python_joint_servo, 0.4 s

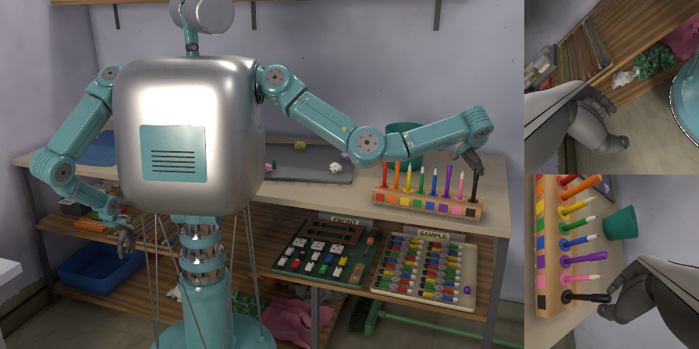R joints -28 49 89 62 79 -82 -101, 146 -804 909, 16 -47 -87, 95 30 2, 12, tips 15 28 124, 15 66 125, 7 44 71. L joints -45 24 -1 104 10 -27 15, 111 323 564, -26 0 -97, -97 0 26, 46, tips 15 -16 124, 21 -77 125, 4 -77 125. Torso joints 270. Base. Camera -1258 -467 1456, 91 19 -38, 19 -98 -4
right.servo_j([-0.484, 0.856, 1.556, 1.087, 1.386, -1.426, -1.756])
right.gripper.move(0.012)
right.move_thumb(0.015, 0.028, 0.124)
right.move_index(0.015, 0.066, 0.125)
right.move_middle(0.007, 0.044, 0.071)
left.servo_j([-0.787, 0.416, -0.025, 1.822, 0.167, -0.478, 0.260])
left.gripper.move(0.046)
left.move_thumb(0.015, -0.016, 0.124)
left.move_index(0.021, -0.077, 0.125)
left.move_middle(0.004, -0.077, 0.125)
torso.move(0.270)
base.move(0.000, 0.000, 0.000)

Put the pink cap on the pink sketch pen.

right.servo_j([-0.581, 0.871, 1.646, 1.235, 1.469, -1.553, -1.675])
right.gripper.move(0.016)
right.move_thumb(0.015, 0.025, 0.124)
right.move_index(0.015, 0.068, 0.125)
right.move_middle(0.006, 0.044, 0.073)
left.servo_j([-0.788, 0.417, -0.024, 1.825, 0.167, -0.478, 0.260])
left.move_index(0.021, -0.078, 0.125)
